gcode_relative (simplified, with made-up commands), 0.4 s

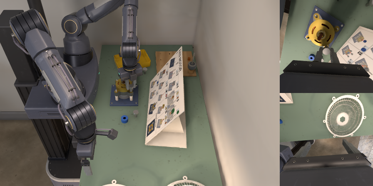R 231 -542 256, 0 0 -100, 0 -100 0, 110. L 352 -58 115, 0 0 -100, 92 39 0, 24. Base. Camera 402 -1026 1086, 0 69 -73, 100 0 0

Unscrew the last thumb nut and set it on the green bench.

T2 G91 G1 X0.1 Y0.0 Z0.6 A0.1 B0.0 C44.6 S0.4
